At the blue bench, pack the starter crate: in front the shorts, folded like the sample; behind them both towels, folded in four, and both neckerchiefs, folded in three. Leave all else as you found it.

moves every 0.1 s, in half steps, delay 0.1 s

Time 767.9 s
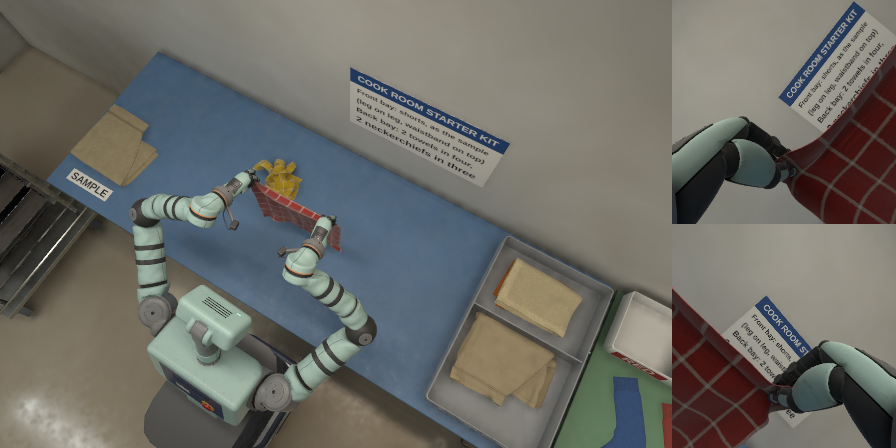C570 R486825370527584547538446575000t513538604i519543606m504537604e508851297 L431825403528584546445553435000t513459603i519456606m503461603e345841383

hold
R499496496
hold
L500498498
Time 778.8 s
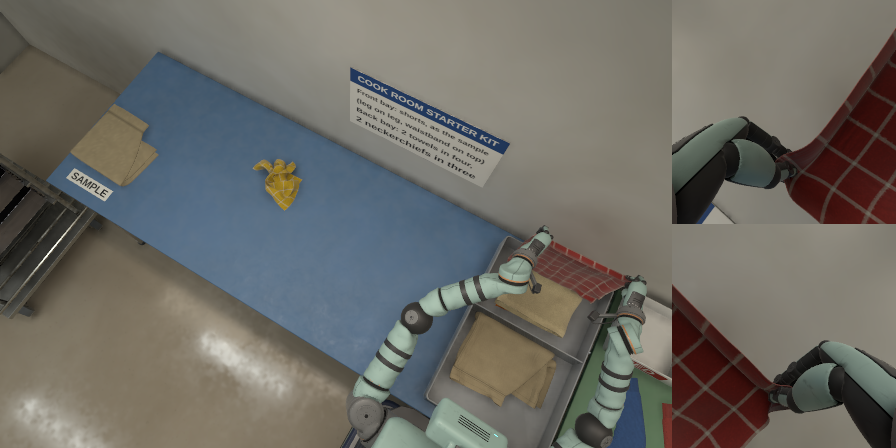C570 R696835331534575557536433566000t513538604i519543606m504537604e664861232 L640834364534575557447565446000t513459603i519456606m504461603e549848303

R518508517 L517510519
R510506512502500498500 L510506512502500498500
R503502505 L502500502502500498500
L496498497
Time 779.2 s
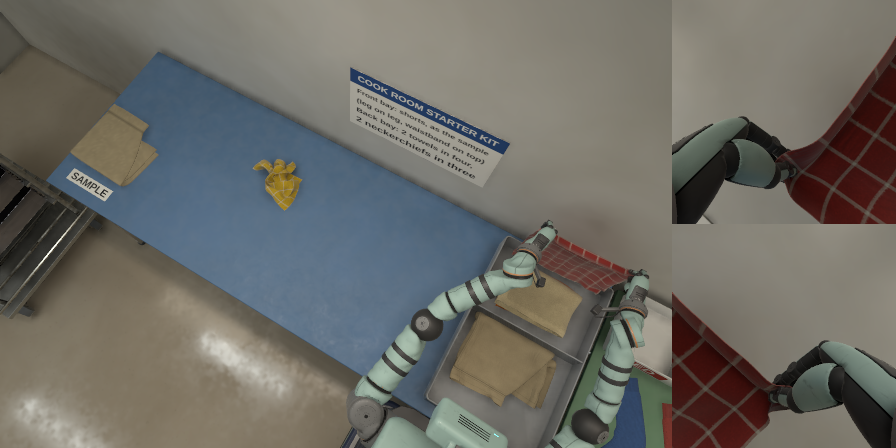C570 R699837335535573558535432565000t513538604i519543606m504537604e662861233 L644836368535573558448567447000t513459603i519456606m504461603e554848299

hold
hold
hold
hold
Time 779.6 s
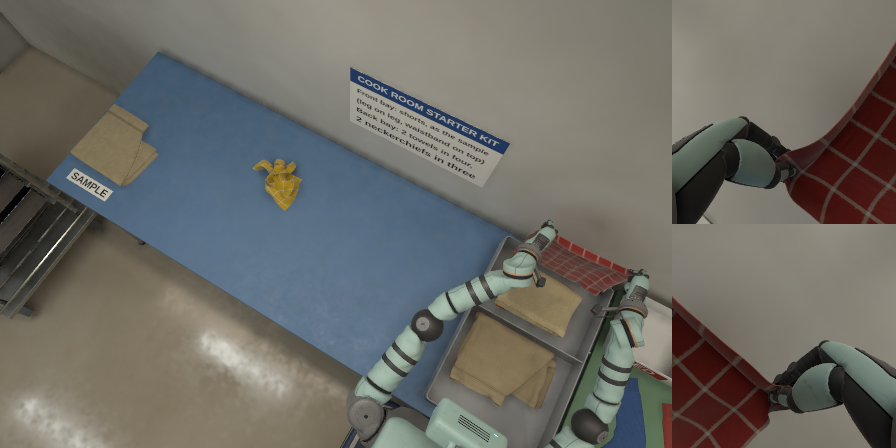C570 R699836335535573558535432565000t513538604i519543606m504537604e662861233 L644836368535573559448567447000t513459603i519456606m504461603e554849299

L493498495
R494496497 L489498492
hold
hold
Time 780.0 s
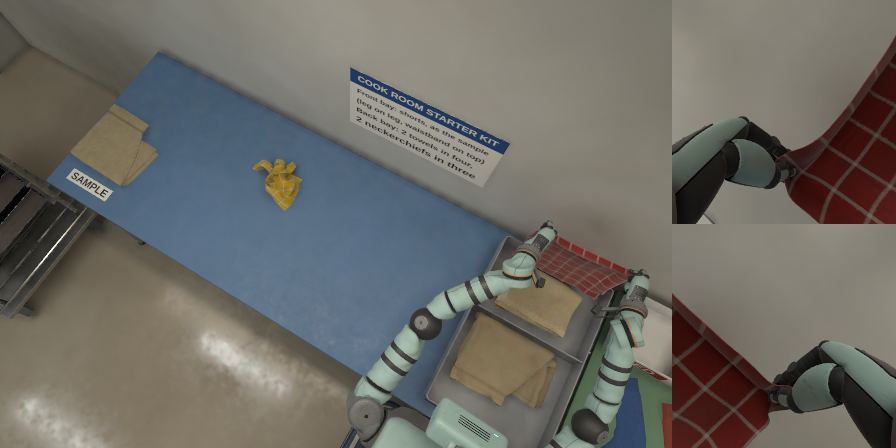C570 R699836335535573558535432565000t513538604i519543606m504537604e662861233 L643836368535573559448567447000t513459603i519456606m504461603e553849300

hold
hold
hold
hold
